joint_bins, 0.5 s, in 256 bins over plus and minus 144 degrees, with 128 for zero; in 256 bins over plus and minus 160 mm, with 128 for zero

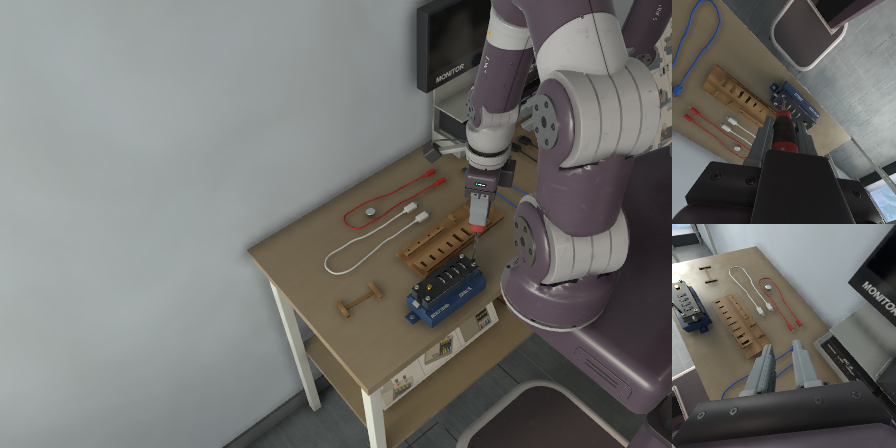R joints 27 9 55 106 99 46 -11, 409 -192 218, 52 53 -67, 84 -45 29, 26. L joints -27 6 34 124 0 16 -119, 287 71 220, 1 0 -100, -56 83 0, 30. Torso joints 814. Base. Camera -156 618 940, 60 -34 -73, -59 -80 -11

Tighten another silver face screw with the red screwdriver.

128 128 128 128 128 128 128 71 128 128 128 128 128 128 184 1 128 128 128 128
